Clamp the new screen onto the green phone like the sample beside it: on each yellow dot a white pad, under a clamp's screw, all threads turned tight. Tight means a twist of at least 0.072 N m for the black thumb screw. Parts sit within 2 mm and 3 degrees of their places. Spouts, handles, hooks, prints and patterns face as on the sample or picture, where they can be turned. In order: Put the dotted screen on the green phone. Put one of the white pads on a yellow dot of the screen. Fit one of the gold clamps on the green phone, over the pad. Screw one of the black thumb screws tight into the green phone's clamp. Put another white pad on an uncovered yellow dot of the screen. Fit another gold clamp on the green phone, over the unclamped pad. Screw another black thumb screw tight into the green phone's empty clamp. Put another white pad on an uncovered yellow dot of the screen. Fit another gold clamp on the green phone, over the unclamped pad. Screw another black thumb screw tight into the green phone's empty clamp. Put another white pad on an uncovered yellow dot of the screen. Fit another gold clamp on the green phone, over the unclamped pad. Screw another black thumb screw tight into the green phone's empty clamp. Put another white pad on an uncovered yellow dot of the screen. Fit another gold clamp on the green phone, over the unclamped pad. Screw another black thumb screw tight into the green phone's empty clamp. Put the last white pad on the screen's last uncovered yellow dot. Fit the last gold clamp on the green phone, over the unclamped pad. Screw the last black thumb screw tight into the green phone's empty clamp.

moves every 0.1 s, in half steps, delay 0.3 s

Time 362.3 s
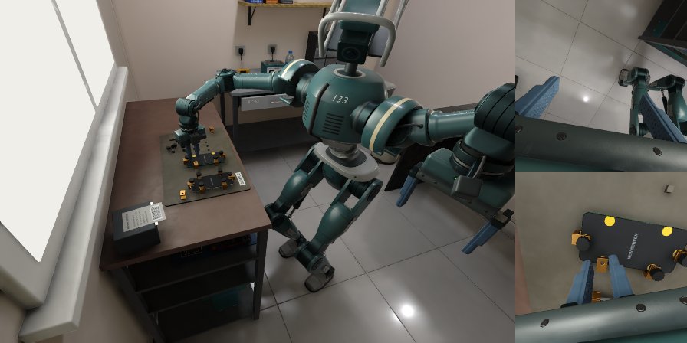C538 R439649461500600501570499571022e469591529 L582584322500600500446500584110e647541357

R477500535500396500500e506488518
R475502537500394500500
R475500537500394500500
R477500538500394500500
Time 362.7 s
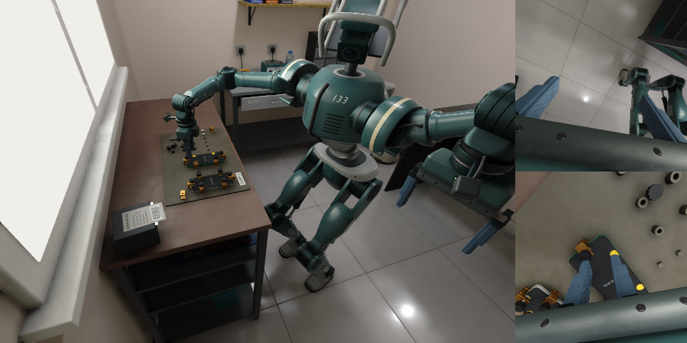C538 R434649469500600501502499600027e471590533 L582584322500600500446500584110e647541357

R477500538500394500500
R475500537500394500500
R475500537500396500500
R477500535500394500500
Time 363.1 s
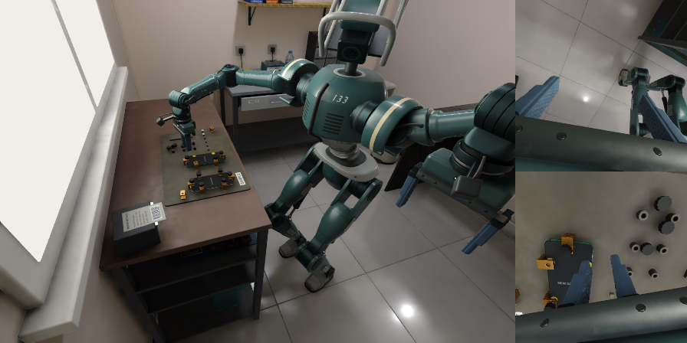C538 R430649477501600501432500574027e472589537 L582584322500600500446500584110e647541357

R477502535500398500500
R479506532500410500500
R481510526500424500500
R489510517500448500500
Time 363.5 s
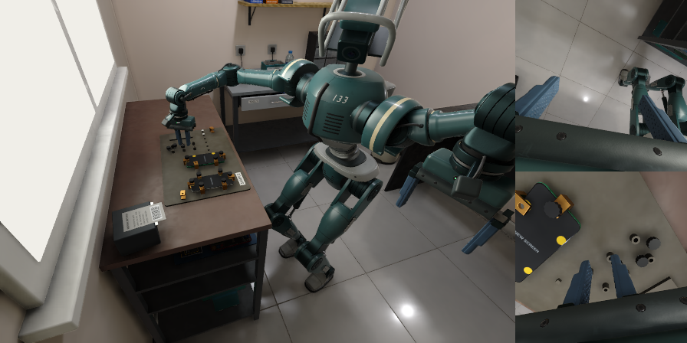C538 R425649485501600501400501506027e474588540 L582584322500600500446500584110e647541357

R495508509500472500500
R497506503
hold
R500500500
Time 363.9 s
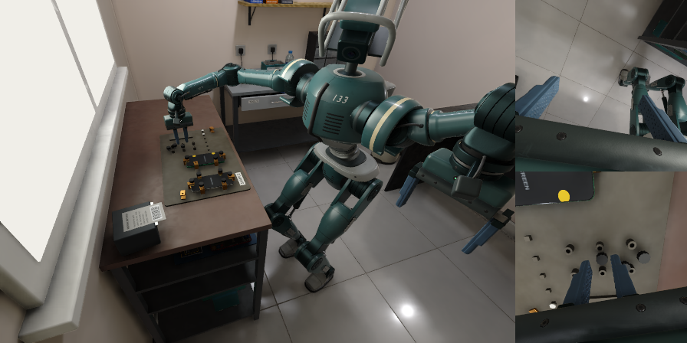C538 R421651490501600501412501453027e474589541 L582584322500600500446500584110e647541357

hold
R500500500
R500506500e498496499
R500512500e500496500
R500516500
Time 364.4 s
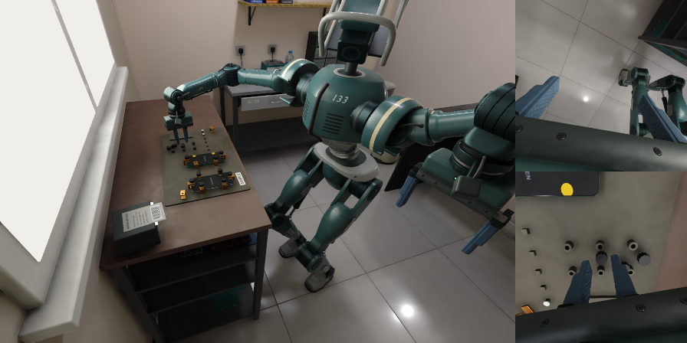C538 R421651491501600501414501449027e475589541 L582584322500600500446500584110e647541357

R500518500
R500518500
R500514497
R501510498
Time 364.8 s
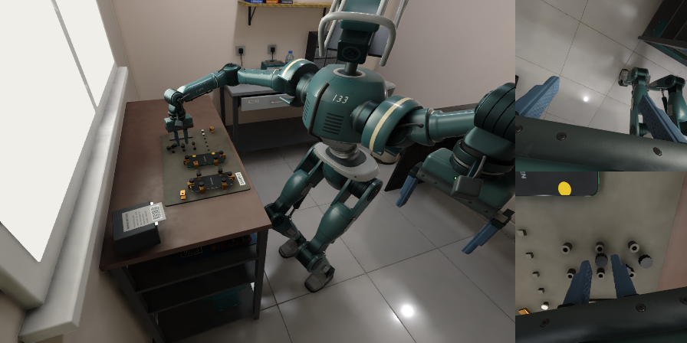C538 R421654491501600501414501449027e474589541 L582584322500600500446500584110e647541357

R500504500
hold
R500500500499498502481
hold
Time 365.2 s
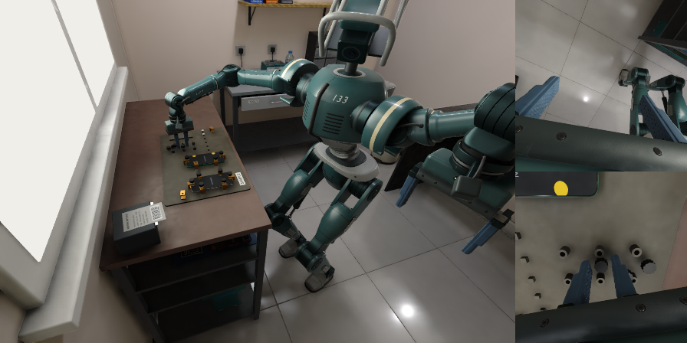C538 R421657491501600501414501449027e474590540 L582584322500600500446500584110e647541357

R500500500500500500500
hold
hold
hold
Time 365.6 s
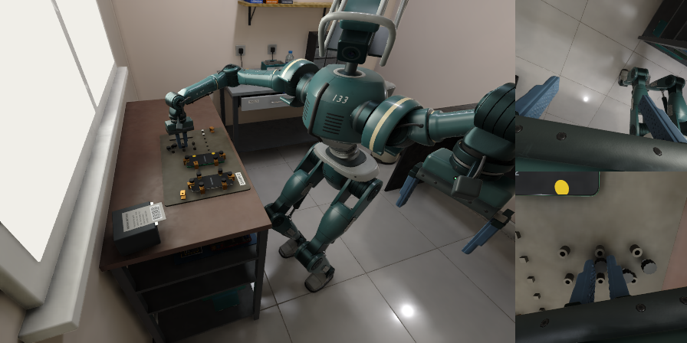C538 R421657491500600501414501448017e474590541 L582584322500600500446500584110e647541357

R500486500
R500470500500498500500
R504450495500492500500
R510440488500480500500
R519454474500454500500
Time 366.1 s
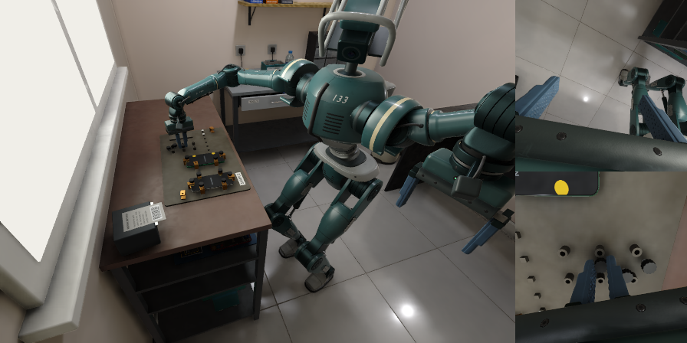C538 R421656491500600501414501449016e474589541 L582584322500600500446500584110e647541357

R528480459501428498500
R536496447501408498500
R539500439500396500500
R543502437500392500500
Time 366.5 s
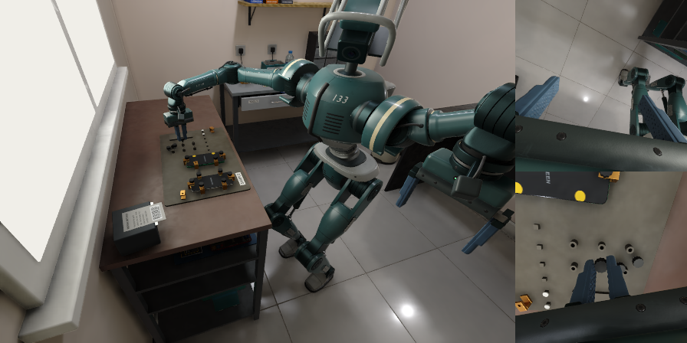C538 R423645488500600501424501435016e474587541 L582584322500600500446500584110e647541357

R542502439498394499500e486496470
R542500439498394499500
R542502439500394500500
R537512445500404500500
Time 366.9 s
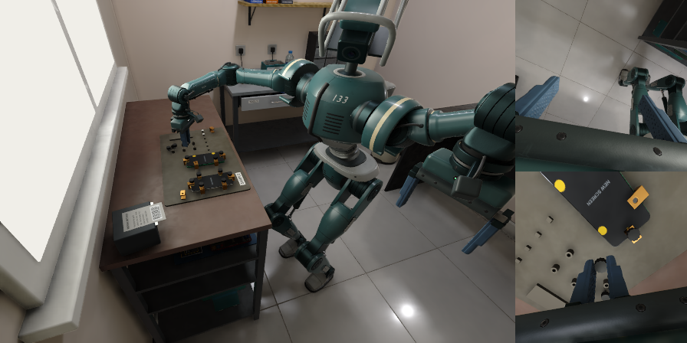C538 R431645475500600501487501401016e472587537 L582584322500600500446500584110e647541357

R529520454500420500500
R520520470500446500500
R511514483500472500500
R505508494500490500500
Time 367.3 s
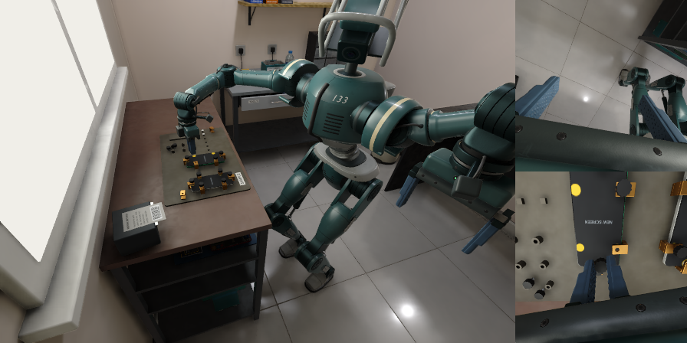C538 R439646462500600501558501419016e469587530 L582584322500600500446500584110e647541357

hold
hold
hold
R499504502
